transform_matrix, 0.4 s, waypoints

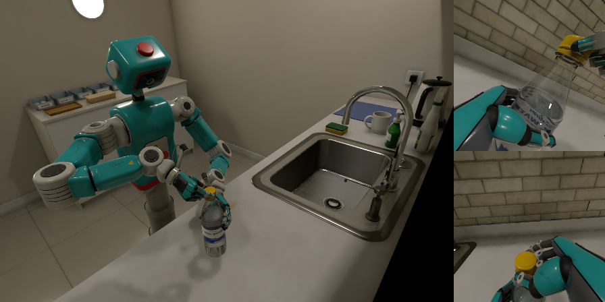R 394 -50 210, 36 73 -58, 89 -45 -1, 13, tips 7 17 81, 12 50 82, 4 30 42, -7 28 37, -14 27 34. L 394 -52 117, 28 -95 -14, -96 -29 0, 55, tips 9 1 83, 13 -65 83, 2 -63 84, -9 -64 82, -19 -63 70. Camera 800 -386 617, -62 61 -49, 72 69 -6
right matrix: 0.263 0.894 0.363 0.394 0.514 -0.448 0.731 -0.050 0.816 -0.005 -0.577 0.210; gripper: 0.013; thumb: 0.007 0.017 0.081; index: 0.012 0.050 0.082; middle: 0.004 0.030 0.042; ring: -0.007 0.028 0.037; little: -0.014 0.027 0.034
left matrix: 0.040 -0.958 0.284 0.394 -0.134 -0.287 -0.948 -0.052 0.990 -0.001 -0.140 0.117; gripper: 0.055; thumb: 0.009 0.001 0.083; index: 0.013 -0.065 0.083; middle: 0.002 -0.063 0.084; ring: -0.009 -0.064 0.082; little: -0.019 -0.063 0.070

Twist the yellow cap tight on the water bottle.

right matrix: 0.449 0.618 0.645 0.396 0.358 -0.786 0.504 -0.050 0.819 0.005 -0.574 0.210; gripper: 0.000; thumb: 0.014 0.049 0.063; index: 0.019 0.007 0.053; middle: 0.004 0.029 0.042; little: -0.014 0.028 0.033
left matrix: 0.041 -0.955 0.292 0.394 -0.135 -0.295 -0.946 -0.051 0.990 -0.001 -0.141 0.117; gripper: 0.040; thumb: 0.012 -0.045 0.073; index: 0.013 -0.039 0.083; middle: 0.002 -0.052 0.083; ring: -0.009 -0.056 0.082; little: -0.020 -0.062 0.071
